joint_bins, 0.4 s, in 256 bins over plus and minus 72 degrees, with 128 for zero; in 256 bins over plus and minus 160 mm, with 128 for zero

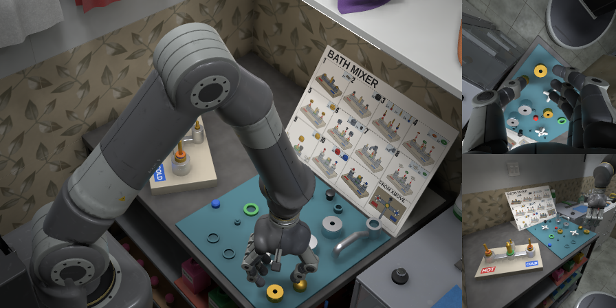R joints 28 30 12 129 -21 26 -135, 448 -118 106, 0 0 -100, -57 82 0, 47, tips 0 -37 176, 30 33 178, 0 33 178, -30 34 178. Torso joints 879. Base. Camera -219 -719 1343, 47 53 -71, 75 -66 0

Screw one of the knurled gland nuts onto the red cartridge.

123 133 123 128 131 122 129 79 128 128 128 128 128 128 128 128 128 128 128 128 128 128 128 128
